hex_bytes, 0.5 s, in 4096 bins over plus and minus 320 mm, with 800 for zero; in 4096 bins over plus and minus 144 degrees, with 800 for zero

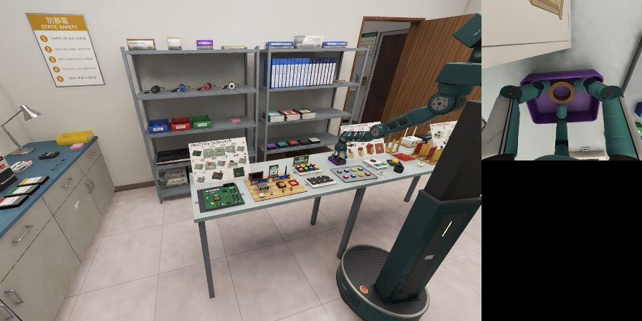R 808 787 1503, 0 100 0, -32 0 -95, 46, tips 0 -31 153, 27 15 152, -28 16 153. Base. Camera 810, -1 46 89, 100 2 0

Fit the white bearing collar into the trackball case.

7FF7FB7D7800800800A708007F9800800800800800800800800800800
